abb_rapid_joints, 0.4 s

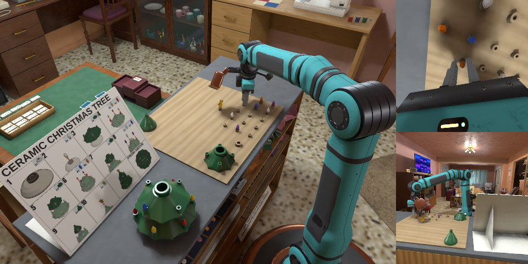R joints 47 3 104 0 72 -70, 479 -453 35, 0 0 -100, -38 92 0, 22. Camera 227 590 812, 31 -67 -67, -91 -41 -1
MoveAbsJ [47.4,3.0,104.3,0.2,72.3,-70.0], vmax, fine, tool0;
g_MoveTo 22.2;

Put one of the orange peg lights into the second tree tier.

MoveAbsJ [47.3,3.1,104.2,0.2,72.6,-70.0], vmax, fine, tool0;
g_MoveTo 7.7;
